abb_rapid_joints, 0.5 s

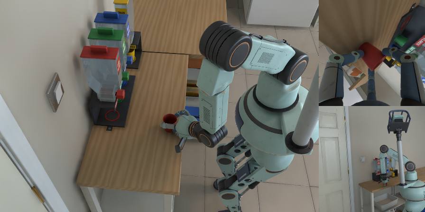R joints -43 45 136 85 -57 5, 350 84 866, 56 -56 -61, 43 -43 79, 54, tips 0 -30 145, 33 17 146, -33 17 146. Torso joints 302. Base. Camera 317 843 1878, 7 -64 -76, -99 -10 -1
MoveAbsJ [-43.4,44.9,135.5,85.0,-56.9,5.3], vmax, fine, tool0;
g_MoveTo 53.6;
Set_thumb [0.0,-30.3,145.3];
Set_index [32.9,17.1,146.1];
Set_middle [-32.8,17.1,146.2];
Set_torso [302.4];
Set_base [0.0,0.0,0.0];

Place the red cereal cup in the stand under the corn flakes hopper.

MoveAbsJ [-40.4,36.8,140.7,77.1,-57.4,1.1], vmax, fine, tool0;
g_MoveTo 37.2;
Set_thumb [0.0,-28.3,145.0];
Set_index [21.0,13.4,143.0];
Set_middle [-20.7,13.4,143.2];
Set_base [-0.1,0.1,0.0];
